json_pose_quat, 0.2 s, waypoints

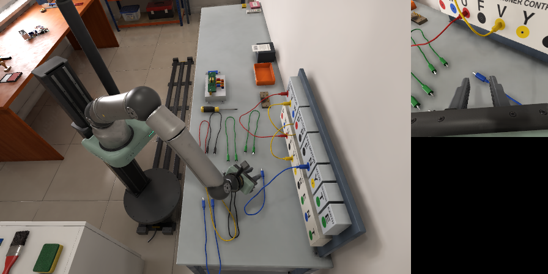R 672 151 886, 25 78 -57, 95 -31 0, 33. Base. Camera 809 -284 1710, -39 48 -79, 84 53 -10
{"arm": {"position": [0.672, 0.151, 0.886], "rotation": [0.271, -0.716, -0.523, -0.374], "gripper": 0.033}, "base": [0.000, 0.000, 0.000]}

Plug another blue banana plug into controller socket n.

{"arm": {"position": [0.673, 0.155, 0.885], "rotation": [0.278, -0.707, -0.535, -0.369]}}
